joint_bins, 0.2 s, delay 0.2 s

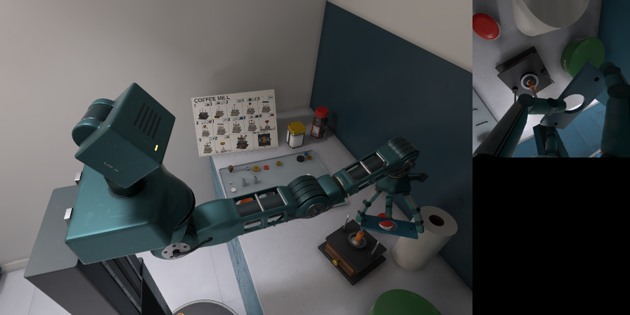R joints -5 81 33 9 -94 130, 701 15 256, -6 -37 -93, -58 -74 34, 116, tips 0 17 132, 79 46 150, -78 45 150. Torso joints 698. Base. Camera 169 -387 991, 13 72 -68, 98 -21 -4

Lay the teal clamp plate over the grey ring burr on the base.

129 126 132 129 134 156 175 128 128 128 128 128 128 128 128 128 128 128 128 128
